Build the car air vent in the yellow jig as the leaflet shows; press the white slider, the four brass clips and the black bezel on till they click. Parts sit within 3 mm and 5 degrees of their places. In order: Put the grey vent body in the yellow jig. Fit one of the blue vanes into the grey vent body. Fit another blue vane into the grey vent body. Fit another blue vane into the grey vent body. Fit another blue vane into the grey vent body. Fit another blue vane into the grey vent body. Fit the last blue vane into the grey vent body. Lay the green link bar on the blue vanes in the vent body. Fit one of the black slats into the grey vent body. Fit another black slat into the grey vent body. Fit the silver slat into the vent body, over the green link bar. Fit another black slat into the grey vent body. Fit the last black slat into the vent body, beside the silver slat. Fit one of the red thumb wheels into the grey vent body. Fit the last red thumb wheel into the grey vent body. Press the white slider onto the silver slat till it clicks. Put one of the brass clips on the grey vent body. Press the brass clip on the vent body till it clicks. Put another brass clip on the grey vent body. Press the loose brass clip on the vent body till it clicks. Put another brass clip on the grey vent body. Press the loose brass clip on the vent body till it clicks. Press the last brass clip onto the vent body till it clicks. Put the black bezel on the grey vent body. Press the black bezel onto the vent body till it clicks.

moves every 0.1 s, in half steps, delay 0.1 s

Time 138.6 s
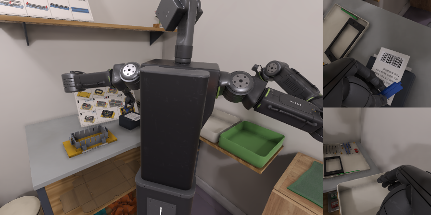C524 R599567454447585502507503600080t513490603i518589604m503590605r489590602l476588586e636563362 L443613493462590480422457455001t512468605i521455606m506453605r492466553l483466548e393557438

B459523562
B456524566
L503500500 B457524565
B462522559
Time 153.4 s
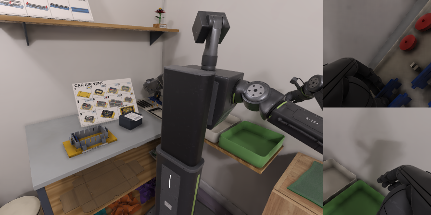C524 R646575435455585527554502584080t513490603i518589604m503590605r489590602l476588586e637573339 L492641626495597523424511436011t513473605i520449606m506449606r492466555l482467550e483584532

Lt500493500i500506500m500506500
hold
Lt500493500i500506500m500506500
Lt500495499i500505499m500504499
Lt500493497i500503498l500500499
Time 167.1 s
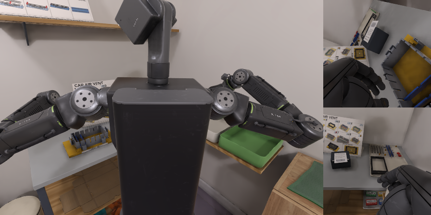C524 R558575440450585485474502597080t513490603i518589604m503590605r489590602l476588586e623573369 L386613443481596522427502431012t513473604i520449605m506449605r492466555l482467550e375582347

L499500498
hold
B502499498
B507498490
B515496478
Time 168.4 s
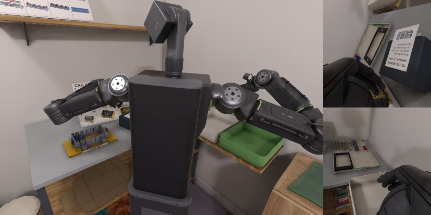C524 R593575448448585502506502600080t513490603i518589604m503590605r489590602l476588586e631573361 L432613506489596527409502458012t513473604i520449605m506449605r492466555l482467550e389582412

B553481422
B552482424
B549483428
B545484434
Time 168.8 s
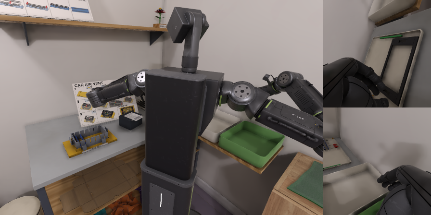C524 R620576447450585514529502596080t513490603i518589604m503590605r489590602l476588586e637573353 L477613541496596529402502480012t513473604i520449605m506449605r492466555l482467550e413582459

B541486440
B536489448
B529491458
B522493468
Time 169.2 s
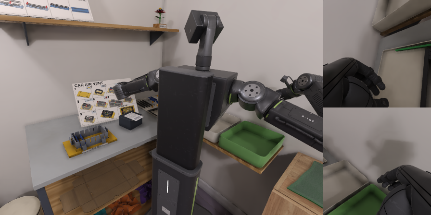C524 R640576442453585522546502589080t513490603i518589604m503590605r489590602l476588586e639573345 L514613559501596529400501498012t513473604i520449605m506449605r492466555l482467550e439582491

B515495479
B507498490
hold
hold
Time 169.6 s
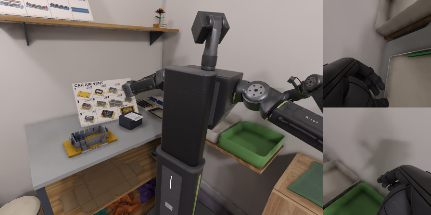C524 R646576439454585525550502586080t513490603i518589604m503590605r489590602l476588586e640573343 L527613563502596529400501503012t513473604i520449605m506449605r492466555l482467550e450582502

hold
hold
hold
hold
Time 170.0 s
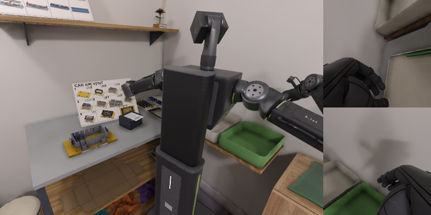C524 R645575439454585525550502586080t513490603i518589604m503590605r489590602l476588586e640573343 L526613563502596529400502503012t513473604i520449605m506449605r492466555l482467550e450582502

hold
L487504516500494498500
L474510538498486498500
L456516565499474496500
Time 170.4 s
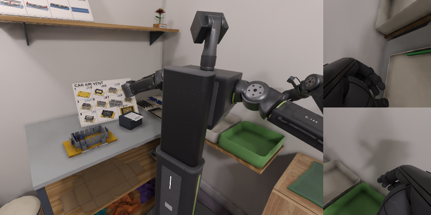C524 R645575439454585525550502586080t513490603i518589604m503590605r489590602l476588586e640573343 L525613565502596529400502501012t513473604i520449605m506449605r492466555l482467550e450582502

L442522584497466495500
L434524597497460493500
L428526602497458493500
L428528606499458494500e511486529
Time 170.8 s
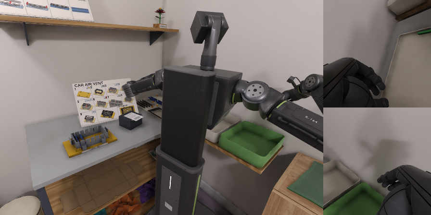C524 R645575439454585525550502586080t513490603i518589604m503590605r489590602l476588586e640573343 L516617579500596527402505482012t513473604i520449605m506449605r492466555l482467550e451583504

L427530608499458496500e513482535
L427530608499460496500e520480543
L430530606499460496500
L430532606499460496500
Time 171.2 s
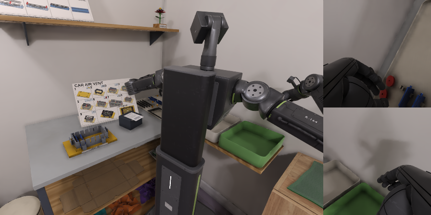C524 R645575439454585525550502586080t513490603i518589604m503590605r489590602l476588586e640573343 L502623599497597524410508457012t513473604i520449605m506449605r492466555l482467550e455580512

L430532606501462496500
L434530597501464496500
L442530584501470496500
L456532565
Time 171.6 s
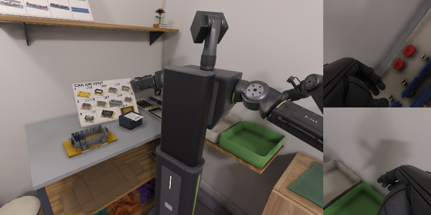C524 R645575439454585525550502586080t513490603i518589604m503590605r489590602l476588586e640573343 L492628614496597522420510441012t513473604i520449605m506449605r492466555l482467550e461580519

L471530545
L485520525
hold
hold
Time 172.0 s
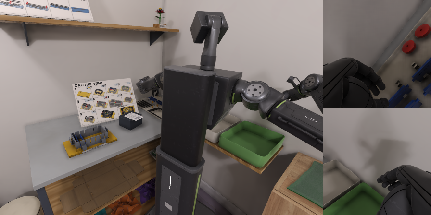C524 R645575439454585525550502586080t513490603i518589604m503590605r489590602l476588586e640573343 L487633622495597522423511437012t513473604i520449605m506449605r492466555l482467550e471583526

hold
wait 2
L500516498
L500532498
L500540498500498500500
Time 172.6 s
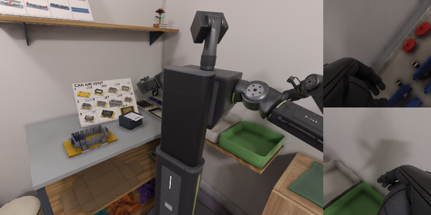C524 R645575439454585525550502586080t513490603i518589604m503590605r489590602l476588586e640573343 L487634622495597523423511437012t513473604i520449605m506449605r492466555l482467550e472583526

L502538498
L500524498
hold
hold
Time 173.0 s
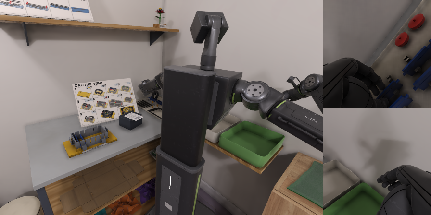C524 R645575439454585525550502586080t513490603i518589604m503590605r489590602l476588586e640573343 L487640622495597522424510436012t513473604i520449605m506449605r492466555l482467550e475586527

hold
Lt500498500i500502500m500502500
Lt500495500i500504500m500504500
Lm500504500
Lt500496500i500504500m500505500
